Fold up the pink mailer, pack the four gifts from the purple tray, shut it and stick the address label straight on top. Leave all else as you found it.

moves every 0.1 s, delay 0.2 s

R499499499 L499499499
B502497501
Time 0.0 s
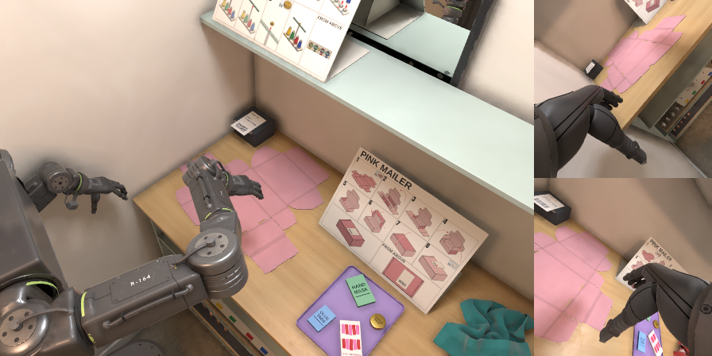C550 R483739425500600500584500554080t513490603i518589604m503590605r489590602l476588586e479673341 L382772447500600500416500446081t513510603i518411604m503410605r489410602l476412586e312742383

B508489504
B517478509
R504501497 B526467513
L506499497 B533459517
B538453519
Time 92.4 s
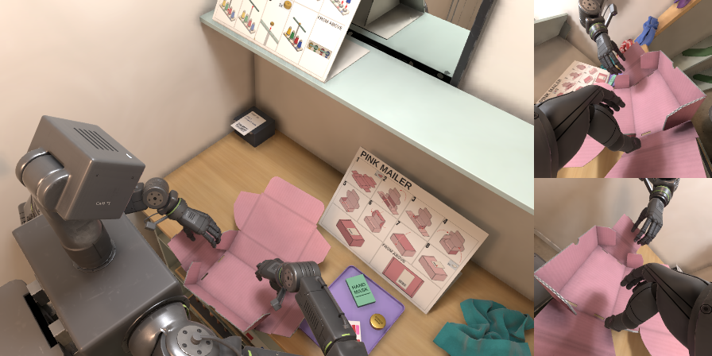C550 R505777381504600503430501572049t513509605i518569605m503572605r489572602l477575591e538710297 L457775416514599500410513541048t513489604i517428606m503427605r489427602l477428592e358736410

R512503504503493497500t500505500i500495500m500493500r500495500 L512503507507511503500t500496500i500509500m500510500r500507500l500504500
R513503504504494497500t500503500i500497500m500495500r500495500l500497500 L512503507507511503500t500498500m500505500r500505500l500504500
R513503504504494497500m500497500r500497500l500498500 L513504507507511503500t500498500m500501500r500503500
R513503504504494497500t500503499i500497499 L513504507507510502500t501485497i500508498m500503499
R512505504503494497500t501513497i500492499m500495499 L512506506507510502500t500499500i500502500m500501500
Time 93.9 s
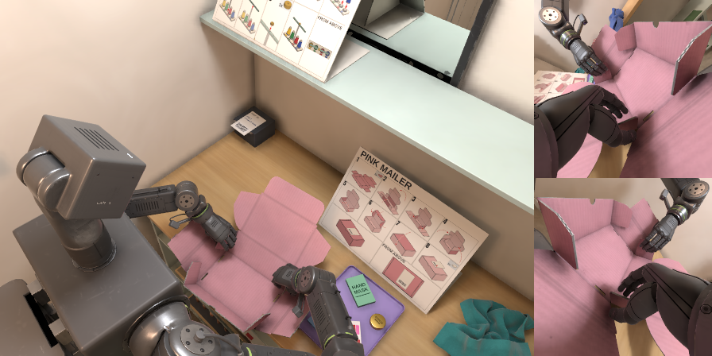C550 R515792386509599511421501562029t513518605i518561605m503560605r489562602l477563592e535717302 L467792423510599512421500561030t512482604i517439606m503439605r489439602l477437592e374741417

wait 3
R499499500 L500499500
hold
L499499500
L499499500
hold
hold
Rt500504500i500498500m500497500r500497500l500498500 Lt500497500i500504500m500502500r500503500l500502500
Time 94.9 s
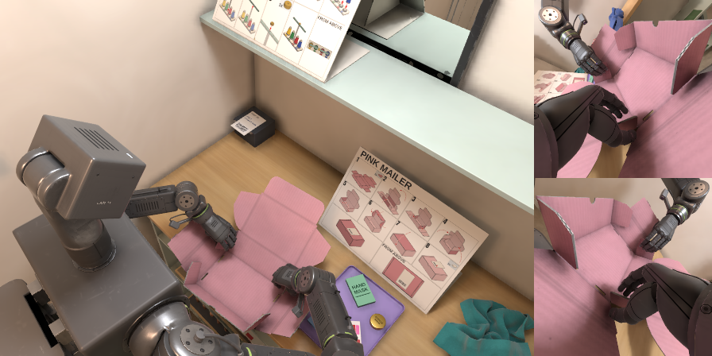C550 R515792386510599511421501562029t513518605i518561605m503560605r489562602l477563592e535717302 L467792424510599512421500561030t512482604i517439606m503439605r489439602l477437592e374741417

Rt500506500i500496500m500495500r500495500l500496500 Lt500495500i500506500m500504500r500505500l500505500
Rt500506500i500496500m500495500r500495500 Li500506500r500505500
Rt500505500i500496500m500495500r500495500l500496500 Lt500496500i500506500m500504500r500505500l500505500
Rt500505500i500496500m500495500r500495500l500495500 Lt500496500i500506500m500504500r500505500l500505500
Rt500505500i500496500m500495500r500495500l500495500 Lt500496500i500506500m500504500r500505500l500505500
Rt500505500i500495500m500495500r500495500l500494500 Lt500496500i500506499m500504500r500505500l500505500
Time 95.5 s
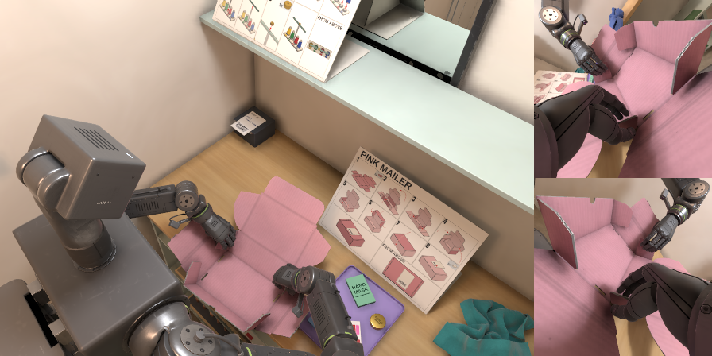C550 R515792386510599511421501562018t513525605i517556605m503554605r489556602l477558592e535717302 L467792424510599512421500561019t513477604i517446606m503444605r489445602l477442592e374741417

Rt500505500i500495500m500494500r500495500l500494500 Lt500496500i500506499m500504500r500505500l500506500
Rt500505500i500495500m500494500r500495500l500494500 Lt500496500i500506500m500504500r500505500l500506500
Rt500505500i500495500m500494500r500495500l500494500 Lt500496500m500504500r500505500l500506500
Rt500501499i500495500m500499499r500494500l500494500 Lt500496500i500504500m500504500r500506500l500506500
Rt500501499i500495500r500500499l501495500 Lt500495500m500504500
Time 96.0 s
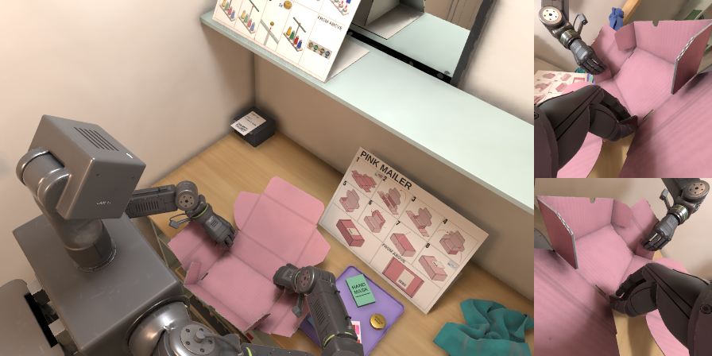C550 R515792386510599511421501562004t513531605i517548605m503547606r489548603l476549592e535717302 L467792424510599512421500561005t513470604i517455606m503450605r489453602l476452592e374741417

Ri500495500m500500499 Lt500500499m500505501r500501499
Rt501515496i500495498m500495499r501497499l501498499 Lt500500499m500505500
Rt503526489i499490495m500492497r501497499l501497499 Lt500496499m500501500r501502499l501502500
Rt504534482i499486491m501489495r501496499 Lt502483495i500507497m500501498l501504500
Rr501495498l501497499 Lt503472489i499513494m500504497r501502499
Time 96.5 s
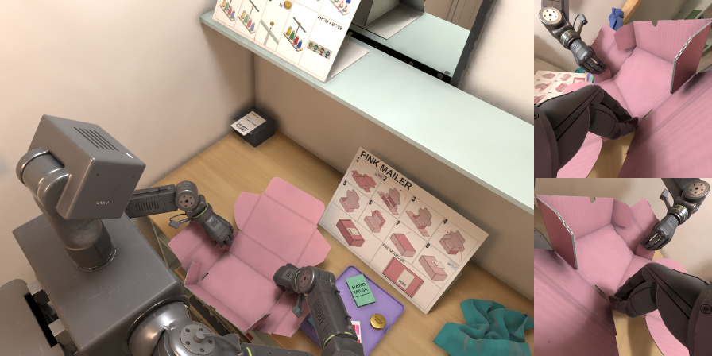C550 R515792386510599511421501562000t513532605i518543605m503546606r489547602l477545592e535717302 L467792424510599512421500562002t512472605i517457605m503456606r489455602l476456592e374741417

R500499499500500500500t504531483l502496499 Lt505466482i498517491m501507495r501505498l501503499
Ri500486493 Lt505468483l502505498
R497500497501500499500 L498500497i499518491m501507496
R494500496502501499500m499489494 L497500493502499499500i498517491
R488502493503501498500 L495502488503499498500m500506497
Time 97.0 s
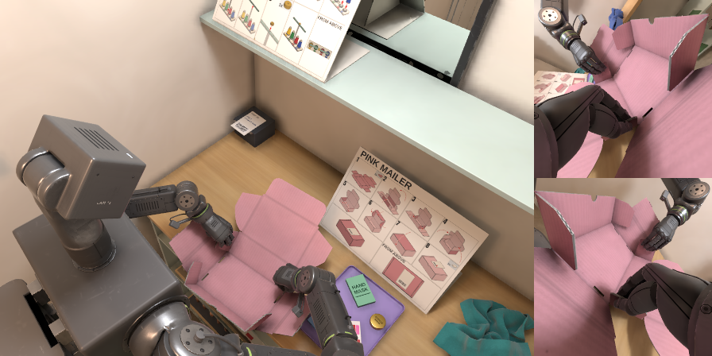C550 R515792386509599511421501561000t512534604i516544604m505545605r490546602l476545593e535717302 L467792423510599512421500562000t512468604i518458605m504456604r490455603l476457593e374741417

R484504490504501497500 L494504483505499496500
R483507490506501496500 L494508483505500496500
R486511491506501495500 L496512485506500496500
R493514496506502495500 L500515494505501496500m500504499
R501516501505502496500 L506517503505501496500
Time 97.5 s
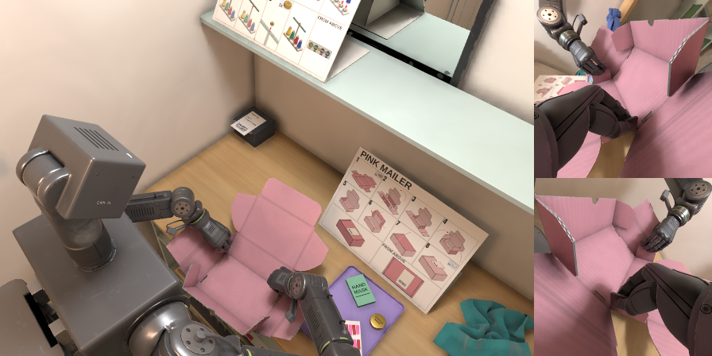C550 R510793384515597518421501561000t512534604i516544604m502544605r490545601l477544592e534718298 L465793418515597519422500562000t512468605i518459605m504457603r490456602l477458592e370741413

R510516510504503497500t506530484m502491496l499497499 L514517515504502497500
R517515518503504499500 L521515524502502498500
R524511524501504499500 L527511531501503499500
R526507527500505500500e499501523 L530507535500503500500
R528504528500505500500 L531504535499503500500t505469483i498518490r500502499l498504499
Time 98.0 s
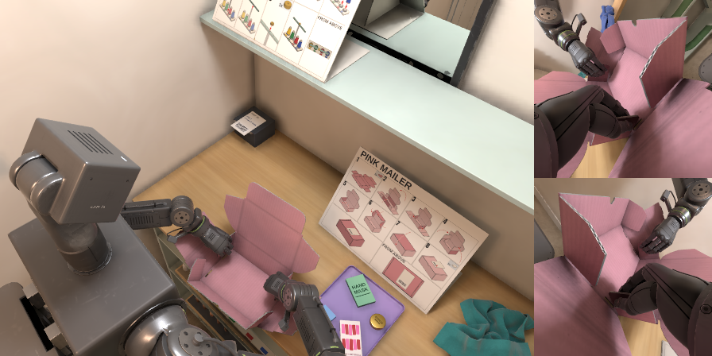C550 R512798386520595523423501564000t512535604i516544605m503544605r490545601l477543592e532721300 L470797421520595524424500565000t512468604i518458605m504457604r490457602l478458592e375743414

R527502528500505501500 L531502536499503500500
R527502528500505500500 L530502534499503500500
R526502526499504500500 L528502533499503500500
R523502524499504500500 L525502530499502500500
R520502520500504501500 L521501526499502500500
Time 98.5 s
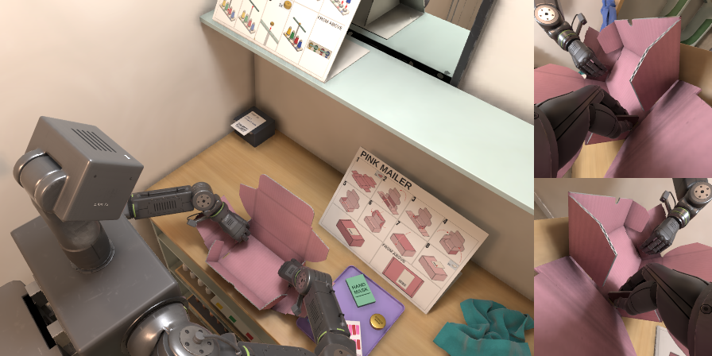C550 R522798397521595522427501568000t512535604i516544605m503544605r490545601l476543592e532722310 L483798435521595523428500569000t512467604i517458605m504457604r490457602l477458593e391743422

R515502515 L516501519
R511502510 L511501514500501500500
L506501508
hold
hold
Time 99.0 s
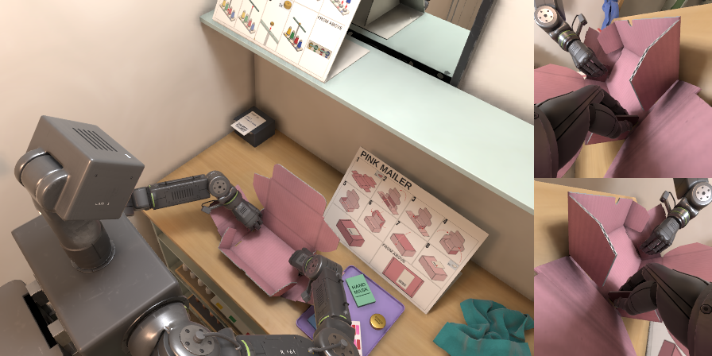C550 R529798405522595521429501570000t512535604i516544605m503544605r490545601l476543592e530723316 L490798443522595522430500571000t512467604i517458605m504457604r490456602l477458593e400742425

L500502501
Lt506470484i499520490m500503498r500501500l498504498
hold
R502502500499501500500t502516494i500492497m501495498r500499499l500498500
Rt499500500i500499500m500499500r500499500l499500500
Rt500499500i500501500m500501500r500501500l500501500
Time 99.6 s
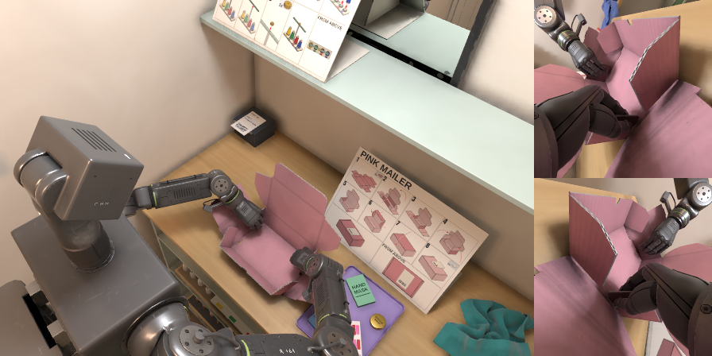C550 R529798405522595521429501570000t512535604i516545605m503544605r490545601l476544592e530723316 L491798444522595522430500572000t512467604i517457606m504456604r490456602l477457592e400742425

Rt500499500i500502500m500502500r500502500l500502500
R500501500t501499499i500503500m500503500r500503500l500502500
Rt501499499i500504500m500503500r500503500l500502500
Rt501492499i500509500m500508500r500509500l499513499
Rt500485500i501514500m500513500r500514501l501516499
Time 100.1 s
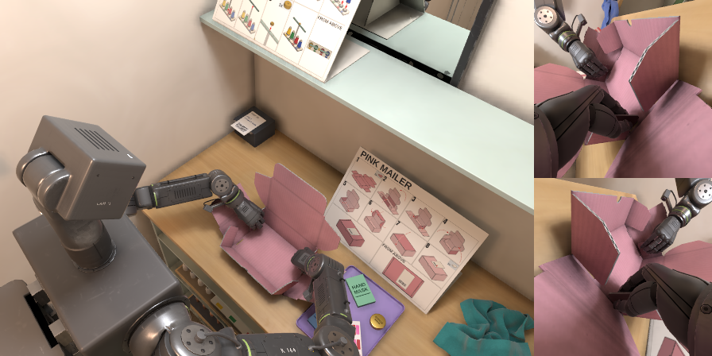C550 R530799405522595520429501571003t512531604i516547605m503547605r490548601l476547593e530723316 L491798444522595522430500572000t513467604i517457606m504456604r490456602l477458592e400742425

Rt500480500i501518500m500516500r500518501l501519499 L499501500i498521488m500503499r500502499
Rt500474500i501519501m500515501r500519500l500518500
Rt501470498i501519500m500517500r500515501l500518498
Rt501470496i501516500m501518500r500516500l500515497
Rt501476496
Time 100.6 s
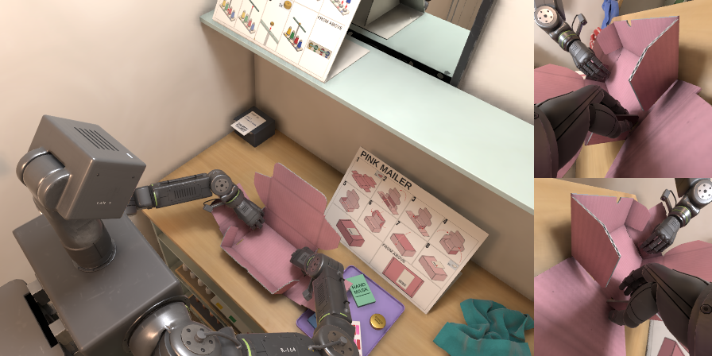C550 R530799405522595520429501571059t513500604i517574605m503571606r490573603l477575591e530723316 L491798444522595522430500571000t513467604i518457605m504456604r489456602l477458592e400742425

Rt501485496
Rt501494498i500501500
Rt502501500 Lt506471484i497521489r500501500l497503499
Rt503505502
Rt503508503
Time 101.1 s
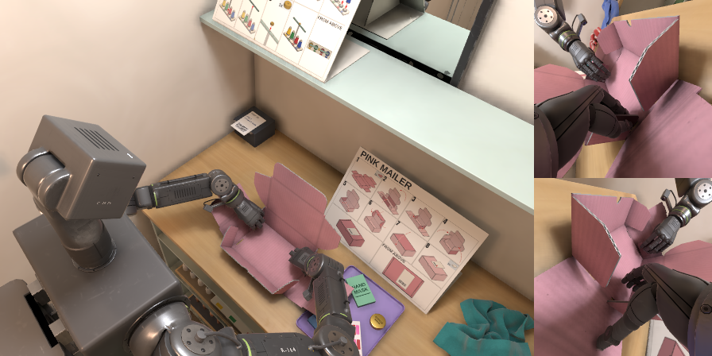C550 R530799405522595520429501571080t514483600i518581605m504581605r490582602l477582589e530723316 L491798444522595522430500571000t513467604i518457606m504456604r489456602l477458592e400742425

Rt502510502
Rt501510502
R499498500t500509501
R499497500t500507501
R497487497t499506501
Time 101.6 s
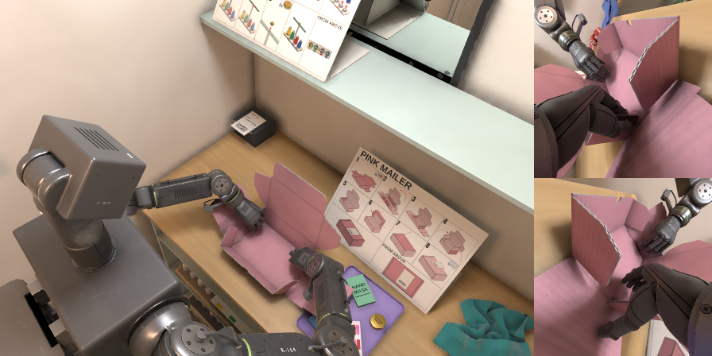C550 R530799405522595520429501571074t516494603i518581605m504581605r490582602l477582589e530723316 L491798444522595522430500571000t513466604i518457606m504456604r489456602l477458592e400742425

R493470494
R489454489500502501500t497501501e521473480
R488447485500505502500t497498500
R489447479499516506500t498498500 Lt505471485i497522488m500502500r500502499l496503499
R493449473498532513500
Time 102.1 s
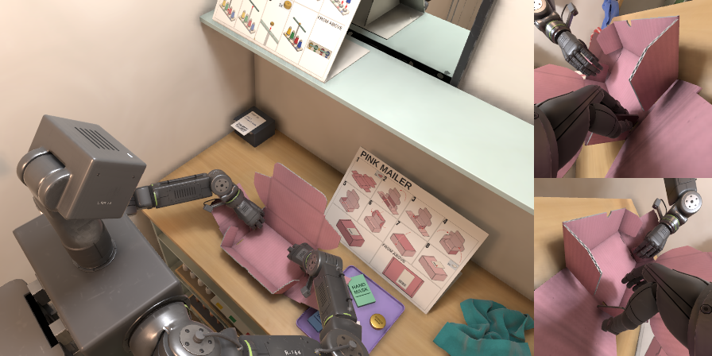C550 R527787402522595520431501572069t514499604i518581605m504581605r490582602l477582589e535715310 L491798444522595522430500571000t513466604i518457606m504456604r489456602l477458592e400742425

R498456464498543517500
R504468454497547518500
R511480440497544517500
R518488426497541516500
R523493420498539515500
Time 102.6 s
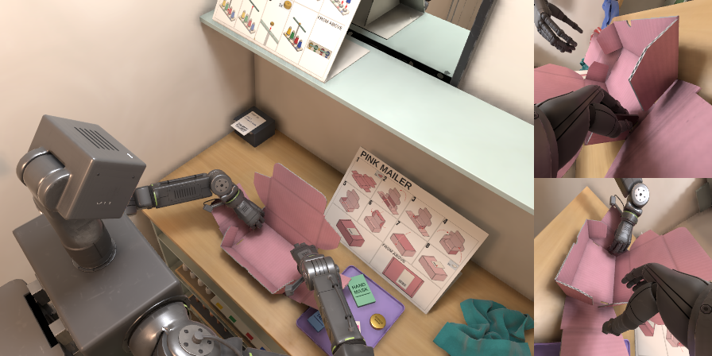C550 R527770384508599508483494598070t513498604i518581605m504581605r490582602l477582589e538710289 L491798444522595522430500571000t513466604i518457606m503456605r489456602l476457592e400742425

R524496424499538515500
R524511440499539515500
R524535461498541516500
R519545479498535513500
R512534491498523508500 Lt505472485i497523487m500503498l498504499
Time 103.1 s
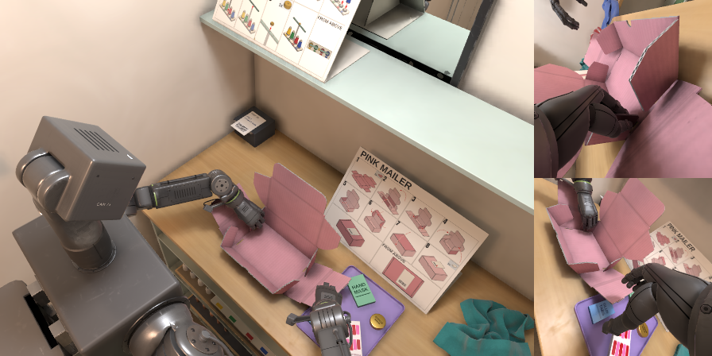C550 R536775358489599507540498592070t513498604i518581605m504581605r490582602l477582589e531704263 L491798444522595522430500571000t513466604i518457606m503456605r489456602l476458592e400742425

hold
R500504499
hold
hold
hold
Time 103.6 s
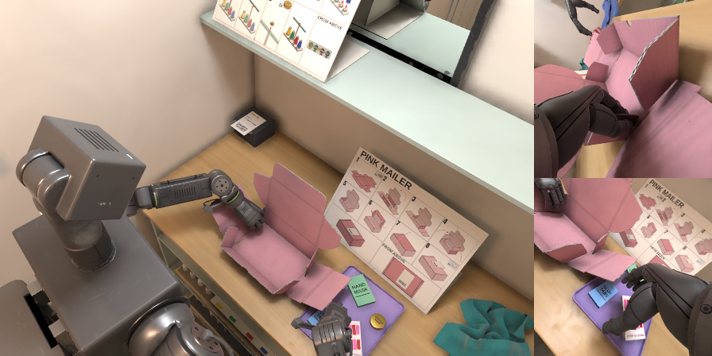C550 R538781356486599508552501585070t513498604i518581605m504581605r490582602l477582589e529708264 L491798444522595522430500571000t513466604i518457606m503456605r489456602l476458592e400742425

hold
R499500501
hold
hold
Lt504472485r501501500l499504499
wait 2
R505513500500499500500
R508523500500498500500
R501517507
R488499516
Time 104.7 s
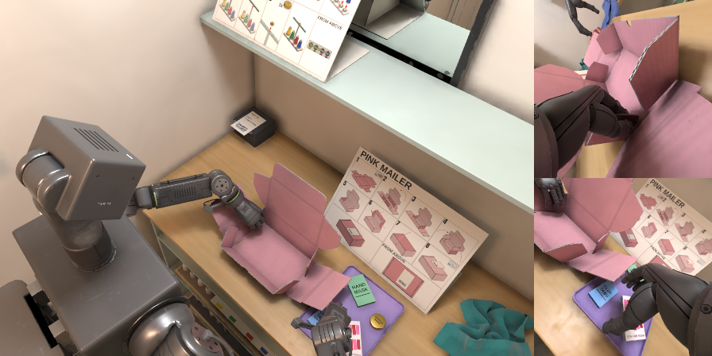C550 R539783356485599508552501585070t513498604i518581605m504581605r490582602l477582589e529710265 L491798444522595522430500571000t513466604i518457606m503456605r490456602l476458592e400742425

R478481522502502499500 Li497524486m501502499l500504499
R473474525504504498500e499509507
R470474525507506496500e496513507
R468476526508507494500
R466480528509508493500
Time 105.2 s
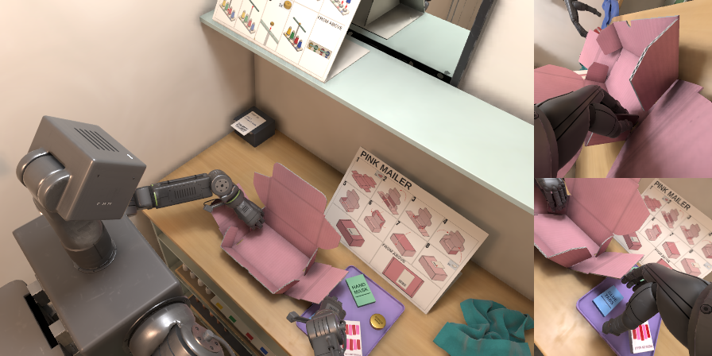C550 R534781363487599510553498585070t513498604i518581605m504581605r490582602l477582589e528714268 L491798444522595522430500571000t513467604i518457606m504456605r490456602l476459592e400742425

R464486530510510492500
R455503531513516489500 L499505500
R449518531517522485500e444568526 L499509500
R456526525520523480500e434565522 L499512500
R470527518522521475500e435552518 L499512501t503472486m500501500
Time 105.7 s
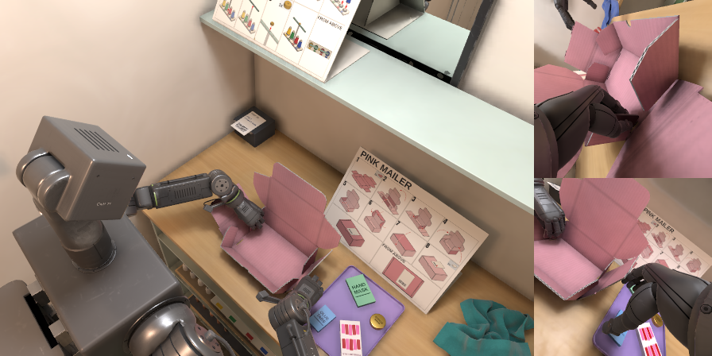C550 R520776376501597525564480574070t513498604i518581605m504581605r490582602l477582589e518732275 L491798444522595522430500571000t513467604i518457606m504456605r490457602l477459592e400742425

R482527512522518472500e441539517 L499510501
R487526509521515472500e450531520 L499510501
R490519507515510480500e466520517
Ll501504498
R498505503502501496500 Lt504469483i498517492m500506496r500504498l501501499
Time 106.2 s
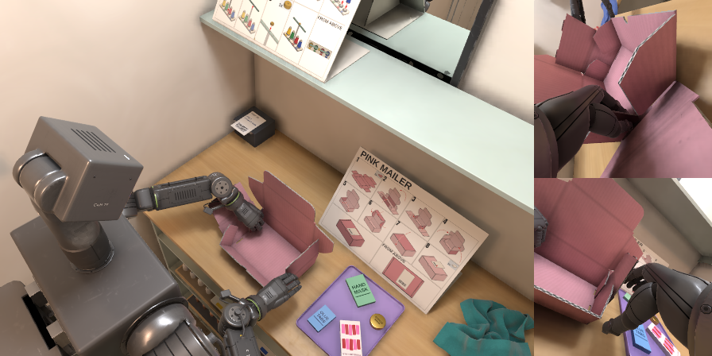C550 R511786383543578546567438542071t513498604i517582605m504581605r490582602l477582589e495748284 L491801444523595523430500571000t513467604i518458605m504456605r490457602l476459592e401742424

Ri501498501
Ri501497501
hold
R499501502499501500500
R497500504499502501500i502496501
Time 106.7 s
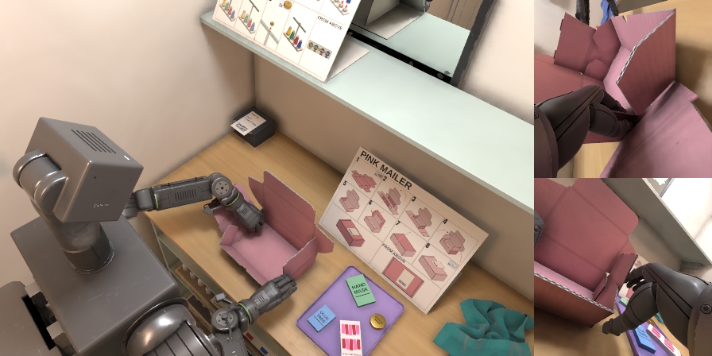C550 R510787384549573548564433538071t513498604i517583605m504581605r490582602l477582589e494749285 L491801444523595522430500571000t512466604i518457606m504457604r489457602l476459592e401742424

R499499508497503504500
R504497512494503508500
R508495515492502511500
R510494517491501512500
R511495517492500511500
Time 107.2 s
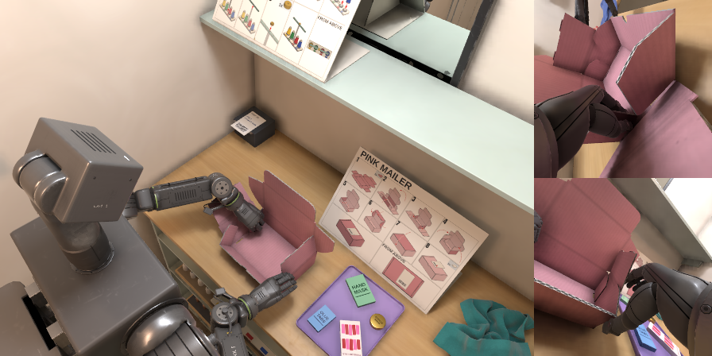C550 R511787387545578543570439538070t513498604i517580606m504581605r490582602l477582589e493750287 L491801444523595522430500571000t512466604i518456606m504456604r489457602l476459592e401742424

R511496517493500509500i502499500
R511497518494500507500i502500500
R509498518
R506498518495499503500t500501501i503501500 Li498520490
R500500516494498501500
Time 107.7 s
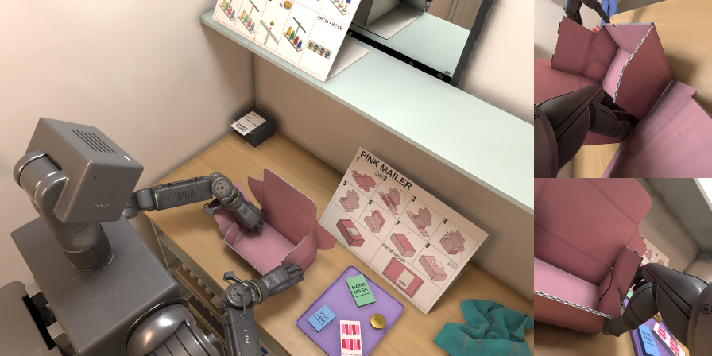C550 R515785393535587535577452542071t512497604i516580606m504581605r490582602l477582589e495750293 L491801444522595522430500571000t512466604i518456606m504457604r489458602l476460591e401742424

R496500514494497500500i504501500
hold
Rt501501500i505499500
hold
hold
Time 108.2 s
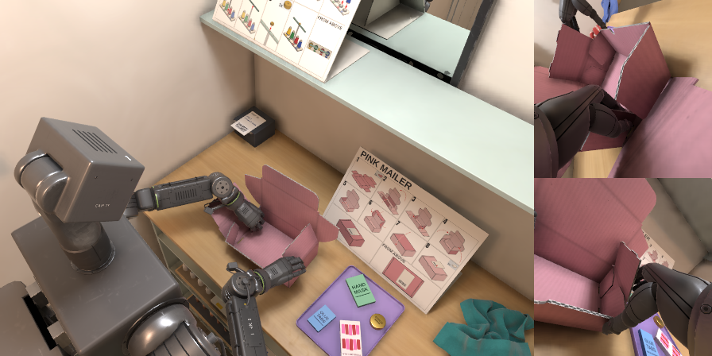C550 R515785396535589530577454545072t512498605i514583605m504581605r490582602l477582589e495751298 L491801445522595523429500571000t513466604i517455606m504457604r490460601l477460591e401742424

Rt500499500i507497501
Rt500502500i506493501m500497500r500498500l500498501
R499501503500498499500t500507500i504489501m500492500r500493500l500493503
R500501503502497498500t500511500i504485501m500488500r500489500l500489503
R501501503502497498500t500501500i503496501m499500500r500494500l500494502
R500500504502497498500t500506501i503494502m500502500l500499500
R500500505t500512501i503492502m500502500l500503499
